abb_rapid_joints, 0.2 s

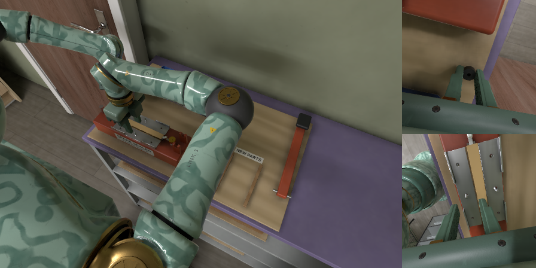R joints 105 7 -96 103 -115 100 -25, 384 39 131, 0 0 -100, 100 -1 0, 33. L joints 110 31 -125 90 123 -73 73, 525 198 38, -1 0 -100, -1 100 0, 20. Torso joints 314. Base. Camera 101 -322 739, 48 23 -85, 44 -90 1
T_ROB_R: MoveAbsJ [105.5,6.7,-96.4,102.9,-115.0,100.0,-24.5], vmax, fine, tool0;
T_ROB_R: g_MoveTo 33.4;
T_ROB_L: MoveAbsJ [110.3,31.4,-124.9,90.0,122.5,-73.3,73.1], vmax, fine, tool0;
T_ROB_L: g_MoveTo 19.7;
Set_torso [314.4];
Set_base [0.0,0.0,0.0];

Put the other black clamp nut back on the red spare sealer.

T_ROB_R: MoveAbsJ [107.3,16.1,-97.5,107.0,-113.7,99.8,-30.1], vmax, fine, tool0;
T_ROB_L: MoveAbsJ [113.8,30.6,-125.1,92.5,125.1,-74.8,79.4], vmax, fine, tool0;
T_ROB_L: g_MoveTo 0.4;
Set_base [0.0,0.2,0.0];
